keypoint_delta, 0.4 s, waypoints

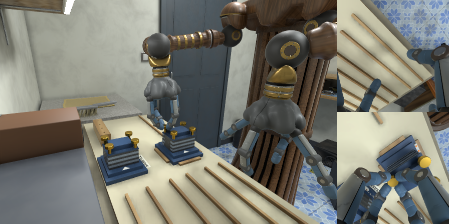R -7 264 670, 9 100 -3, 64 -8 -76, 20, tips 0 -19 177, 20 1 178, -1 20 178, -19 1 177. L 255 276 435, 0 100 0, 87 0 49, 88, tips 0 54 179, 146 0 158, 0 -54 179, -146 0 157. Camera 391, 1 31 95, 100 -2 0

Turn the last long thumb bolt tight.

R501499500527497495474503506t500507496i487500493m500488493r511500494 L500500500496500498504500503t500501500i501500500m500500500r500500501
